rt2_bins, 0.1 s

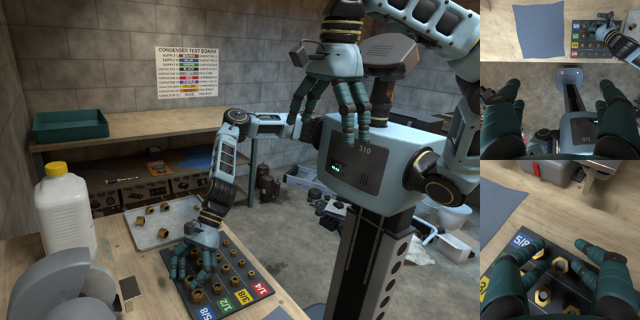R 632 -18 46, 55 33 -77, 51 -86 0, 42, tips 19 -29 131, 19 29 131, -19 25 130, -19 -25 130. L 443 158 452, 0 0 -100, 0 -100 0, 112, tips 19 66 131, 19 -66 131, -19 -66 131, -19 66 131. Base. Camera 819 489 581, -49 -78 -38, -86 51 5

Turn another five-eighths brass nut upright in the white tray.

0 128 124 136 127 132 123 156 128 128 128 128 128 128 128 128 128 128 128 128 128 128 128 128 128 128 0 128 128 128 128 128 128 128 128 128 128 128 128 128 128 128
